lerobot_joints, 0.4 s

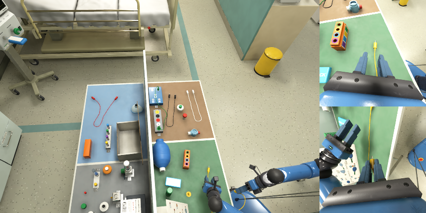R joints -34 -21 124 3 -64 -97, 372 -4 141, 49 40 -77, -58 -51 -63, 13. L joints -10 12 77 44 -74 95, 538 -15 87, 15 -70 -70, -99 -9 -12, 32. Torso joints 816. Base. Camera 756 402 1338, 18 -53 -83, -92 -38 4
{"right_j1.pos": -34.0, "right_j2.pos": -21.3, "right_j3.pos": 124.4, "right_j4.pos": 3.5, "right_j5.pos": -64.1, "right_j6.pos": -97.0, "right_grip.pos": 13, "left_j1.pos": -9.8, "left_j2.pos": 12.5, "left_j3.pos": 76.7, "left_j4.pos": 43.9, "left_j5.pos": -74.0, "left_j6.pos": 95.2, "left_grip.pos": 34, "t1.pos": 815.6, "forward.pos": 0.0, "left.pos": 0.0, "turn_left.pos": 0.0}

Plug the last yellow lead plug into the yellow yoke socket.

{"right_j1.pos": -34.0, "right_j2.pos": -21.4, "right_j3.pos": 124.4, "right_j4.pos": 3.5, "right_j5.pos": -64.0, "right_j6.pos": -96.9, "right_grip.pos": 0, "left_j1.pos": -12.0, "left_j2.pos": 15.1, "left_j3.pos": 66.6, "left_j4.pos": 49.8, "left_j5.pos": -68.6, "left_j6.pos": 96.9, "left_grip.pos": 34, "t1.pos": 815.6, "forward.pos": 0.1, "left.pos": -0.1, "turn_left.pos": 0.0}
